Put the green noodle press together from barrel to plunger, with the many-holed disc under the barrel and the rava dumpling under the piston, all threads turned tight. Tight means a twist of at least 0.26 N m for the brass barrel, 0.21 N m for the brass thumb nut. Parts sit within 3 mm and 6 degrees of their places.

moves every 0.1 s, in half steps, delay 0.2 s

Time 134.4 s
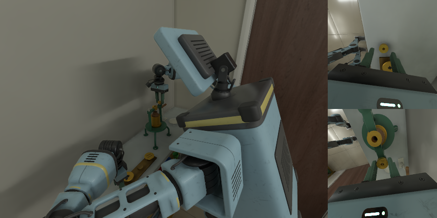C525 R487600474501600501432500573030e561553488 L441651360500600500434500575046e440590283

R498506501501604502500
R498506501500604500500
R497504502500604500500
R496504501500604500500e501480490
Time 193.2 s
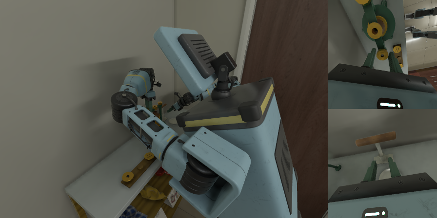C525 R502638522433564538549500587033e612577499 L471599449500600500555500416036e455560375

L498498501502388499500
L500498500500388500500
L500500500500388500500
L500500500500388500500
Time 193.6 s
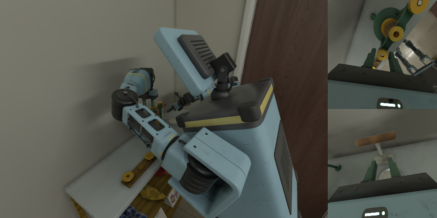C525 R502638522433564538549500587033e612578499 L471599449500600500600500494036e456557374

L500500500500388500500e506480494
L500500500500388500500
L500500500501390502500
L500502500500388500500
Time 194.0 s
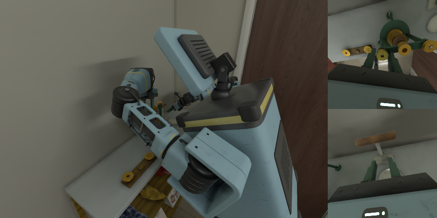C525 R502638522433564538549500587033e612577499 L471599449500600500572500570036e457553373

L500500500502388499500
L500498500502388499500
L500500500500388500500
L500500500500388500500
